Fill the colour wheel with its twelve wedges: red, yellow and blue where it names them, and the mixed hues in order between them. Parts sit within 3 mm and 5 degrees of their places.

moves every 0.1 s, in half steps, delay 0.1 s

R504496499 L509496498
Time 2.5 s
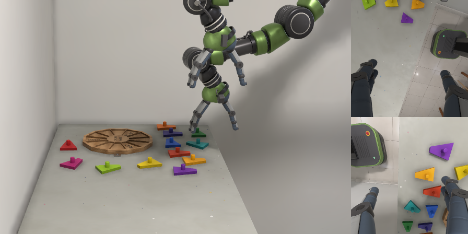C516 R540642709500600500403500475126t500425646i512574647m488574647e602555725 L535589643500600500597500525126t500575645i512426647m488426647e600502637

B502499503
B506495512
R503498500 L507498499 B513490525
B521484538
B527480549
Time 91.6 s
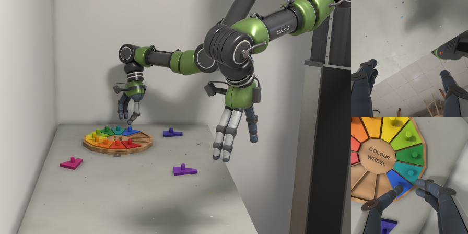C516 R465655775474596514439473574024t500479646i512520647m488520647e541589733 L541604552500600500556500583126t500575645i512426647m488426647e594519590

R604496516532386488500
R604496516525386473500
R605498515516388460500
R605500515508396451500
R602504515500408448500
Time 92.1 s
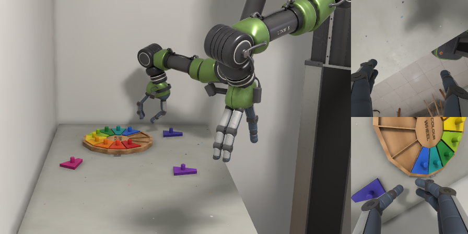C516 R483654778468594511407467513024t500479646i512520647m488520647e556595724 L541604552500600500556500583126t500575645i512426647m488426647e594519590

R593510513497422450500
R579516512497434460500
R559520507498448473500
R539520506500464487500
R524516503500478494500
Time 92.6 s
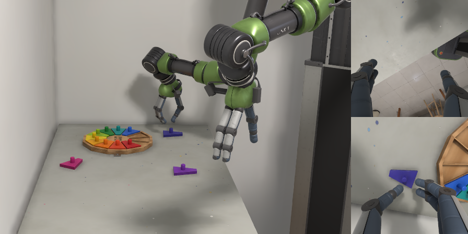C516 R503657780498600500412498453024t500479646i512520647m488520647e559596722 L541604552500600500556500583126t500575645i512426647m488426647e594519590

hold
hold
hold
hold
R502508499
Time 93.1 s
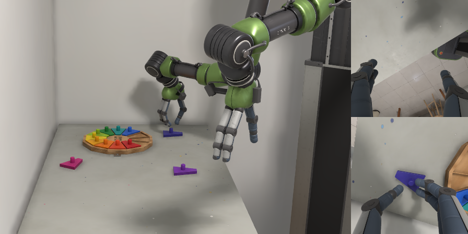C516 R506659781500600500417500445024t500479646i512520647m488520647e561596721 L541604552500600500556500583126t500575645i512426647m488426647e594519590

R502518499
R502528499
R501534502t500505500i500496500m500496500
R501530502t500506500i500495500m500495500
R501522502t500506500i500495500m500495500
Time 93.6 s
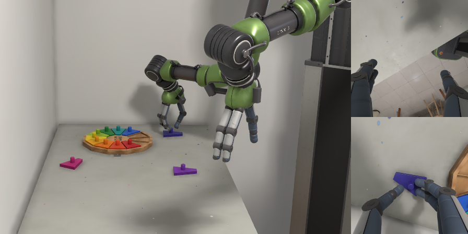C516 R506664781500600500417500445021t500481646i512519647m488519647e560596721 L541604552500600500556500583126t500575645i512426647m488426647e594519590

R503512500t500506500i500495500m500495500
Rt500506500i500495500m500495500
R503500500t500506500i500495500m500495500
Rt500506500i500495500m500495500
Rt500502500i500494500m500494500
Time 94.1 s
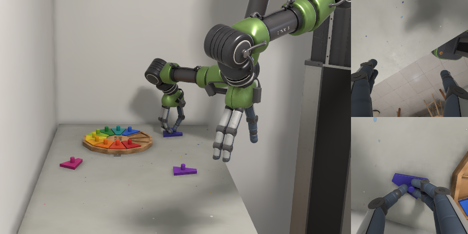C516 R506666781500600500417500445006t500489646i512512647m488512647e560596721 L541604552500600500556500583126t500575645i512426647m488426647e594519590

Rt500504498i500498499m500498499
R501496502t500507496i500496497m500496497
R503486500
R500470500500502500500i500496498m500496498
R499452498500506500500t500505498
R496442495500518503500
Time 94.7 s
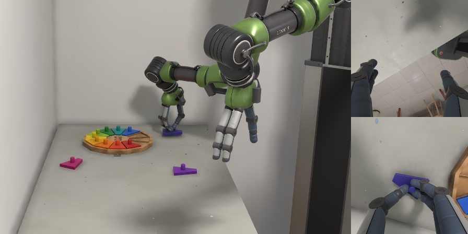C516 R506663781500600500416500445003t500491645i512511646m488511646e560596721 L541604552500600500556500583126t500575645i512426647m488426647e594519590

R489440494501532507500
R482446489506546519500
R474456485509558535500
R469466482513572549500
R465472480512586561500
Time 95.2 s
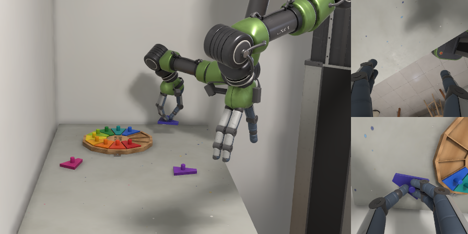C516 R502653779489599505405491469003t500491645i512511646m488511646e561596721 L541604552500600500556500583126t500575645i512426647m488426647e594519590

R462478477508598562500
R459482474500608558500
R455486473489616549500
R452492472479622540500
R452498472470624526500
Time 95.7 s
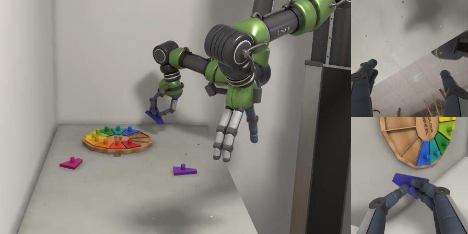C516 R492649774463589527418455535003t500491645i512511646m488511646e568597715 L541604552500600500556500583126t500575645i512426647m488426647e594519590

R454506474461624513500
R455510473456622498500
R457514474450618485500
R459512474451610476500
R461512476454600474500
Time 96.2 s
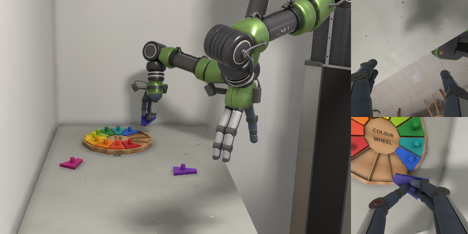C516 R483651769481594529471466590003t500491645i512511646m488511646e560596720 L541604552500600500556500583126t500575645i512426647m488426647e594519590

R463510479464590476500
R466512482474582482500
R473516484485568489500
R482522489493552495500
R491526492499532498500
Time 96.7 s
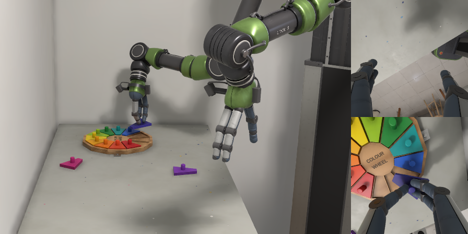C516 R476654764508599508532490594003t500491645i512511646m488511646e549592729 L541604552500600500556500583126t500575645i512426647m488426647e594519590

R497524497
R500518500
R501510502
R501504502
hold
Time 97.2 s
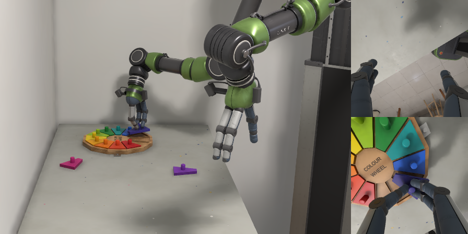C516 R475659764509599507541490590003t500491645i512511646m488511646e548592728 L541604552500600500556500583126t500575645i512426647m488426647e594519590

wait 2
R503504497
R503510497502498499500
R502516496
R502516499
R499514498500500503500
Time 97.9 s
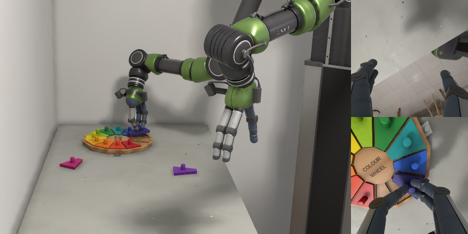C516 R475660763510599507541489591003t500491645i512511646m488511646e548592728 L541604552500600500556500583126t500575645i512426647m488426647e594519590

R499510498498500504500
R502508499495500510500
R504506502492500512500t500503499
R505504503490500513500t500501500i500499500m500499500
R505504503490500513500t500499500i500501500m500501500
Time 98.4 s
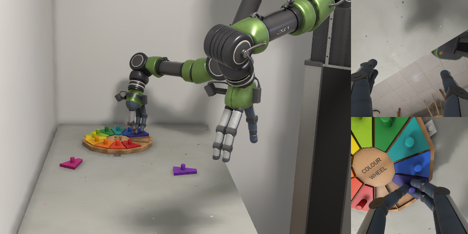C516 R474663763506600506541492591003t500491645i512511646m488511646e549592728 L541604552500600500556500583126t500575645i512426647m488426647e594519590

Rt500498500i500502500m500502500
Rt500497500i500504500m500504500
Rt500496500i500505500m500505500
Rt500489500i500510500m500510500
Rt500488500i500506500m500506500
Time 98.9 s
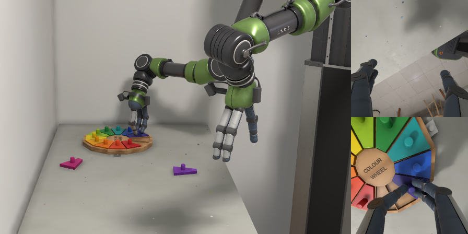C516 R474663763500600501541499591008t500488646i512514647m488514647e550593729 L541604552500600500556500583126t500575645i512426647m488426647e594519590

Rt500489499m500503500
Rt500492499
R504494502t500498500
R504486502t500503501
R506474498500498500500
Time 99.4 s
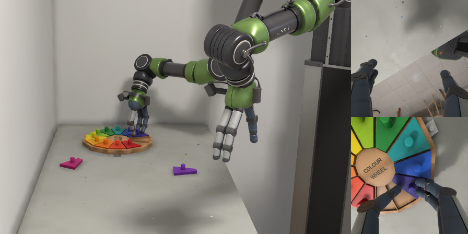C516 R474663763500600501541499591029t500474645i512520647m488520647e550593729 L541604552500600500556500583126t500575645i512426647m488426647e594519590

R508462491500496500500
R515456474500490500500t500502500
R528456450502482499500
R543466418500470497500
R561478387500460494500
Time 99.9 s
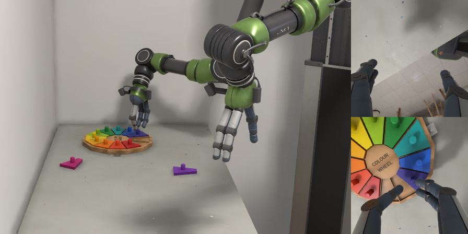C516 R476657760500600502537498593025t500479646i512520647m488520647e553594726 L541604552500600500556500583126t500575645i512426647m488426647e594519590

R573490364500452494500
R582496350500446494500
R585498345502442496500
R587498343500440497500
R587498343499436498500
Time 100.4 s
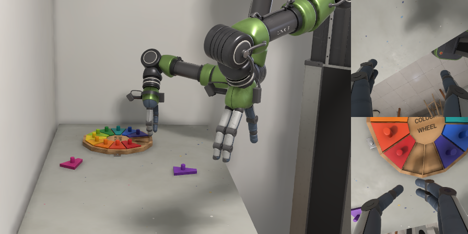C516 R489654734503600504505496600024t500479646i512520647m488520647e568597714 L541604552500600500556500583126t500575645i512426647m488426647e594519590

R587500343497434500500
R585502345496432501500
R585504350491434502500
R580510363490438501500
R568518383490446501500
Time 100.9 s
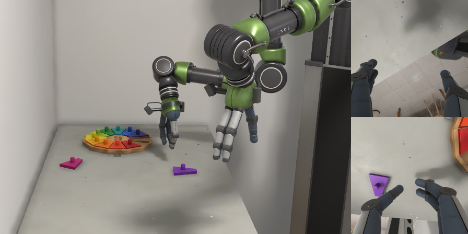C516 R506655702501600504461496592024t500479646i512520647m488520647e585597711 L541604552500600500556500583126t500575645i512426647m488426647e594519590

R552522410493460501500
R536522440494474500500
R521518466497486500500
hold
hold
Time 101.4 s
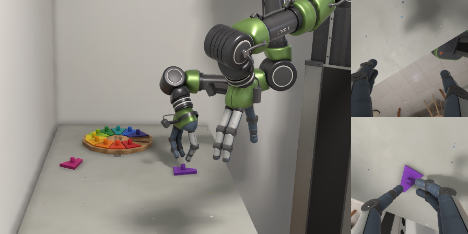C516 R516658684500600501438499578024t500479646i512520647m488520647e589596714 L541604552500600500556500583126t500575645i512426647m488426647e594519590

hold
hold
R501506502
R500516503
R500528503
R500534503t500505500i500496500m500496500
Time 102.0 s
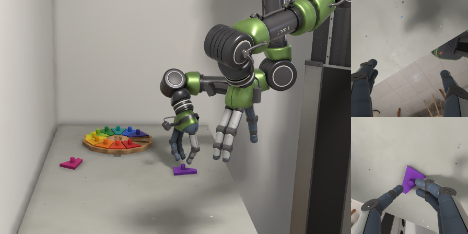C516 R516660684500600500437500577024t500479646i512520647m488520647e589596714 L541604552500600500556500583126t500575645i512426647m488426647e594519590

R501530502i500495500m500495500
R501522502t500505500i500495500m500495500
Rt500505500i500495500m500495500
Rt500505500i500495500m500495500
R503500500t500505500i500495500m500495500
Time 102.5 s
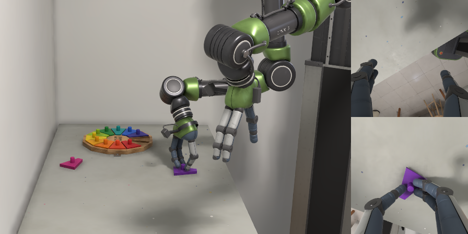C516 R516666684500600500437500577013t500484646i512515647m488515647e588596714 L541604552500600500556500583126t500575645i512426647m488426647e594519590

Rt500506500i500495500m500495500
Rt500506500i500495500m500495500
Rt500502499i500499499m500499499
R503494500t500504497i500496498m500497498
R501484502t500505497i500495498m500496498
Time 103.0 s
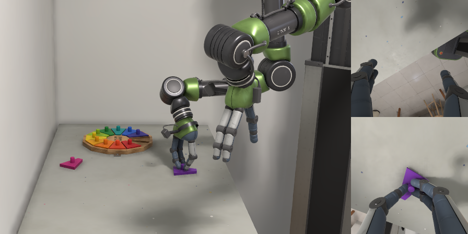C516 R516666684500600500437500577004t500490647i512511647m488510647e588596714 L541604552500600500556500583126t500575645i512426647m488426647e594519590

R500468503500498500500t500506497i500494498
R500454506500494500500i500495498
R495444512499486508500
R487438525500478518500
R476442539502468533500
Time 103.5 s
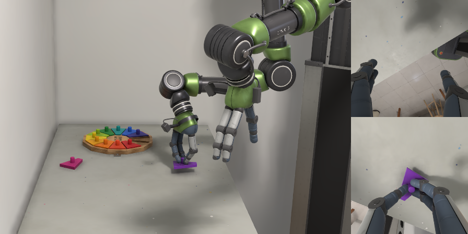C516 R516661684500600500435500576003t500490645i512510647m488510646e589596714 L541604552500600500556500583126t500575645i512426647m488426647e594519590

R462452557502460543500
R452464570506448550500
R447474580512434553500
R450480586519416550500
R457486587527400543500
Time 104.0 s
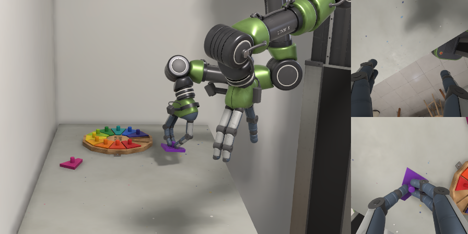C516 R507651696472596498419477553003t500490645i512511647m488510646e595595713 L541604552500600500556500583126t500575645i512426647m488426647e594519590

R462488588535388531500
R468494588538382517500
R469498587539378506500
R468504588537378494500
R468506588536376487500
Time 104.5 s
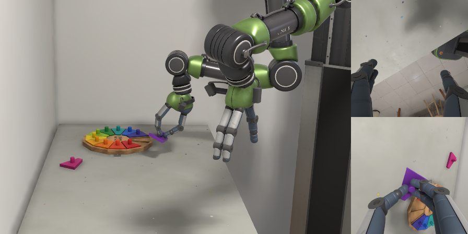C516 R498648713457589488413455479003t500490645i512511647m488510646e593595710 L541604552500600500556500583126t500575645i512426647m488426647e594519590

R463508589533378483500
R462508588530376480500
R459508588526376478500
R457508587526376478500
R454508587526376481500
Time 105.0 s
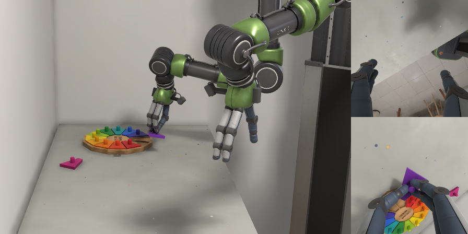C516 R492650730482596479459474413003t500490645i512510647m488510646e579597710 L541604552500600500556500583126t500575645i512426647m488426647e594519590

R454508584524380482500
R454506582524386485500
R455508576522398489500
R461510568519412494500
R468516554514430498500
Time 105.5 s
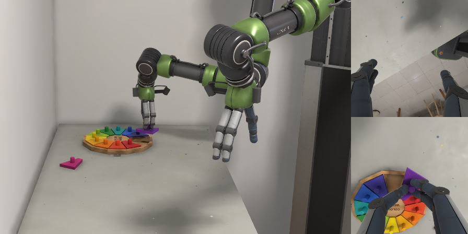C516 R483652747509599491534489407003t500490645i512510647m488510646e568597713 L541604552500600500556500583126t500575645i512426647m488426647e594519590

R479524540508450501500
R487526525503468500500
R495526512
R500518506
hold
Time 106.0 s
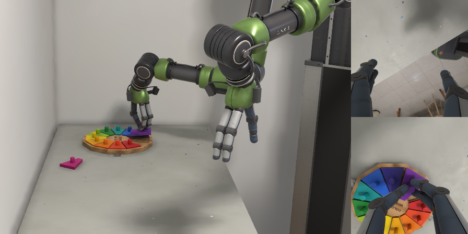C516 R478657755512599501564493424003t500490645i512510647m488510646e565597714 L541604552500600500556500583126t500575645i512426647m488426647e594519590

hold
hold
hold
R501506502495498497500
R500514500490496495500
R498518501490496495500
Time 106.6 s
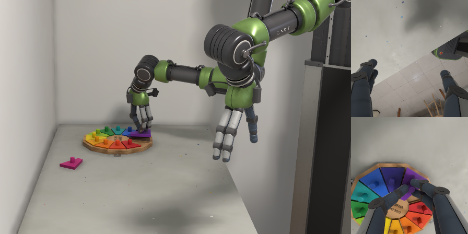C516 R478658755512599500565492424003t500490645i512510647m488510646e565597714 L541604552500600500556500583126t500575645i512426647m488426647e594519590

R500518500
R498514501
R498510501498500504500
R500508500498500510500
R506506500497500515500
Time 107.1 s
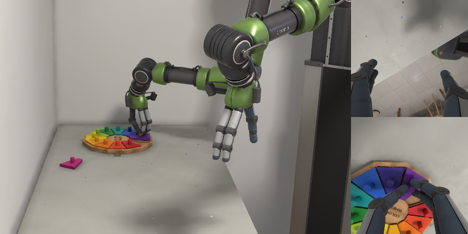C516 R477662755514599496566488426003t500490645i512510647m488510646e563597715 L541604552500600500556500583126t500575645i512426647m488426647e594519590

R507506499499500517500t500501499i500499499m500499499
R507504502500500516500t500494500i500505500m500505500
Rt500489501i500509500m500509500
R504500502500500506500t500489501i500509500m500510500
R503500500t500490501
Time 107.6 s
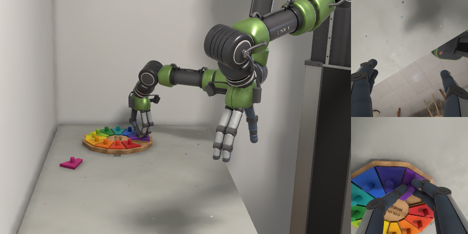C516 R478664755504600496567494426011t500486645i512514646m488514646e567597714 L541604552500600500556500583126t500575645i512426647m488426647e594519590

Rt500492500m500503500
Ri500501500
Rt500494501
hold
R503496500
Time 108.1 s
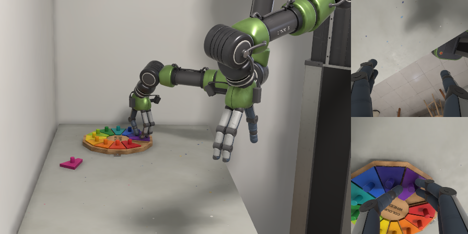C516 R478663755503600495567494426025t500478645i512520646m488520646e568597714 L541604552500600500556500583126t500575645i512426647m488426647e594519590

R503488500
R500476497t500498501
R496462493t500501500
R486456480t500503500
R470456462t500504500
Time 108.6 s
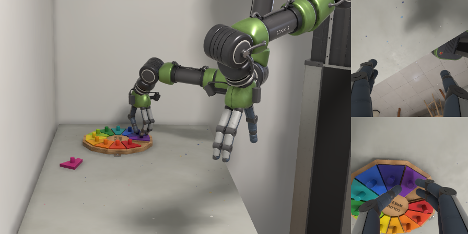C516 R477660754503600495567494426028t500475646i512520646m488520646e568597714 L541604552500600500556500583126t500575645i512426647m488426647e594519590

R451466437501498502500
R430478412
R414488394503496503500
R405494384
R400496378503496503500
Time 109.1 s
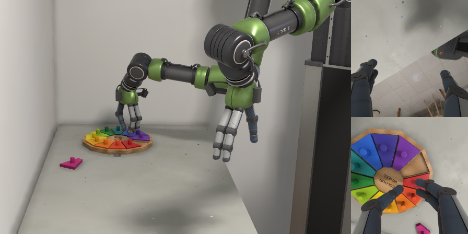C516 R465655740503600497568496427024t500479646i512520646m488520646e562597714 L541604552500600500556500583126t500575645i512426647m488426647e594519590

R402498376
R402498376503498503500
R402498376501498504500
R402498376
R403500378500496503500
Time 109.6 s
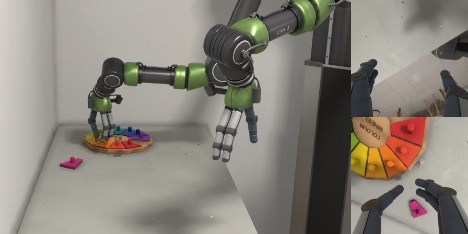C516 R444655715501600499569498428024t500479646i512520646m488520646e544593710 L541604552500600500556500583126t500575645i512426647m488426647e594519590

R412506388501496502500
R426514405
R444518429501498502500
R467518455
R482514476500500503500
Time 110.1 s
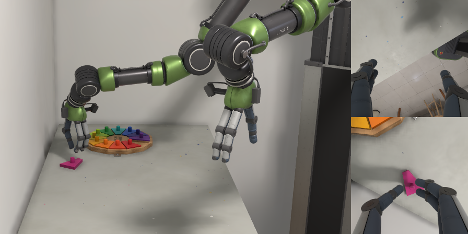C516 R427658695501600500571499429024t500479646i512520646m488520646e524582701 L541604551500600500556500583126t500575645i512426647m488426647e594519590

hold
hold
hold
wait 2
R504504499
R504514499
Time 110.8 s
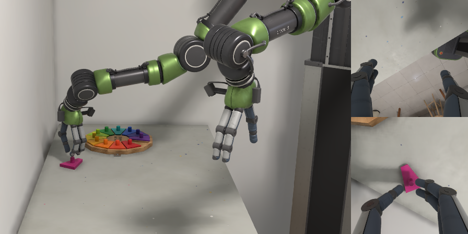C516 R426659693500600500571500429024t500479646i512520646m488520646e520580699 L541604552500600500556500583126t500575645i512426647m488426647e594519590

R504524499
R506530500t500505500i500496500m500497500
R504526502m500496500
R504518502t500505500i500495500m500496500
R503508500t500505500i500495500m500496500
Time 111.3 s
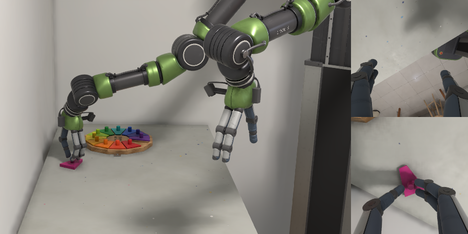C516 R426664693500600500571500429019t500482646i512518646m488518646e518578699 L541604552500600500556500583126t500575645i512426647m488426647e594519590

Rt500505500i500495500m500496500
R503498500t500505500i500495500m500496500
Rt500505500i500495500m500496500
Rt500506500i500495500m500496500
Rt500500499i500501500m500496500
